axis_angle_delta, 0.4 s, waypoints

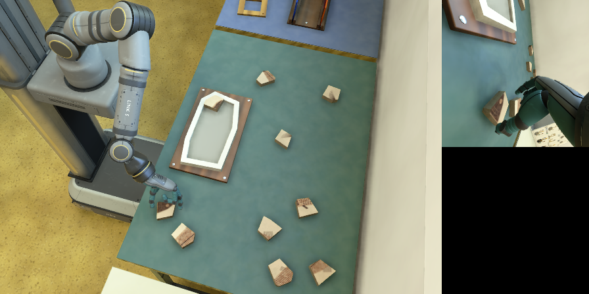R 432 -322 41, 11 -52 -85, 98 21 0, 46, tips 13 -1 105, 12 80 105, 5 36 62. Base. Camera 681 -627 1025, -13 47 -87, 96 27 0

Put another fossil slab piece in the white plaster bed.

position: -0.2 -0.2 -1.0; rotation: -0.35 0.09 -0.93 0.1; gripper: 4.1; thumb: 0.0 0.5 0.0; index: 0.0 -0.5 0.0; middle: 0.0 0.0 0.0
base: 0.1 0.0 0.0
